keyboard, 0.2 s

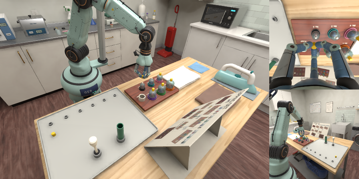R 69 454 669, -1 100 0, 99 1 12, 10, tips 0 -13 144, 10 6 144, -11 7 144. Base. Camera 588, 2 65 76, 100 -4 0

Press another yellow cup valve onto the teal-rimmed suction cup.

> d36 f5 w29 x10
